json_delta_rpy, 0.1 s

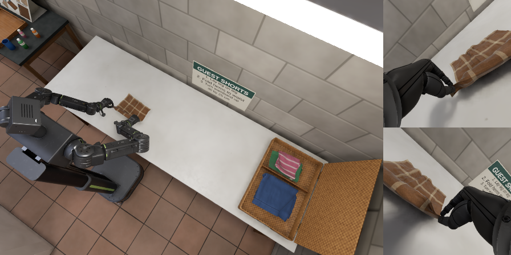R 456 -99 72, 21 4 -98, 98 -1 21, 2, tips 13 22 104, 16 34 102, 5 38 53, -8 36 47, -18 35 43. L 458 130 73, 22 -4 -98, -98 0 -22, 0, tips 14 -28 105, 15 -40 104, 5 -38 53, -9 -36 47, -18 -35 42. Base. Camera 147 -751 1583, 30 16 -94, 53 -85 3

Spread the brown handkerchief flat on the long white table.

{"right": {"position": {"x": -9.9, "y": -0.1, "z": -5.4}, "rotation": {"roll": 0.1, "pitch": 0.6, "yaw": 0.0}, "grip": 0.00}, "left": {"position": {"x": -9.9, "y": 0.4, "z": -5.2}, "rotation": {"roll": 0.1, "pitch": 0.5, "yaw": 0.0}}}
